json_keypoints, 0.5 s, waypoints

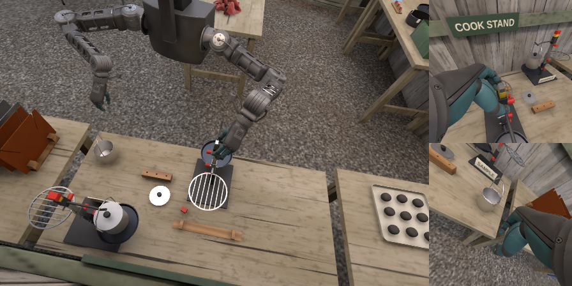R 463 -217 166, -11 -11 -99, 99 5 -12, 19, tips 15 23 124, 15 70 126, 6 43 74, -10 40 66. L 578 438 351, 9 -49 -87, -98 -20 2, 46, tips 15 -17 125, 24 -77 125, 7 -77 125, -10 -40 66. Base. Camera 1004 542 1063, -52 -14 -84, -36 93 7
{"right": {"points": [476.2, -204.3, 284.7, 443.6, -218.1, 168.3, 482.3, -216.1, 163.8], "thumb": [15.2, 22.7, 124.3], "index": [15.4, 70.2, 125.8], "middle": [6.1, 43.2, 74.1], "ring": [-10.0, 40.0, 65.9]}, "left": {"points": [568.1, 496.9, 455.0, 546.3, 431.6, 351.4, 610.6, 444.7, 350.4], "thumb": [15.3, -16.5, 124.7], "index": [24.0, -76.9, 125.1], "middle": [6.8, -77.3, 124.7], "ring": [-9.8, -40.3, 66.0]}, "base": [0.0, 0.0, 0.000]}

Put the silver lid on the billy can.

{"right": {"points": [476.3, -204.1, 284.6, 443.6, -217.8, 168.4, 482.1, -215.8, 163.8], "thumb": [15.0, 22.8, 124.3], "index": [15.2, 69.9, 125.8], "middle": [6.0, 43.2, 74.2], "ring": [-10.0, 40.1, 65.5]}, "left": {"points": [553.5, 535.4, 476.0, 532.5, 470.0, 372.3, 596.7, 483.1, 371.7], "thumb": [15.5, -16.5, 124.7], "index": [23.9, -77.2, 125.0], "middle": [6.7, -77.3, 124.7], "ring": [-9.9, -40.3, 66.1]}, "base": [0.0, 0.2, 0.000]}
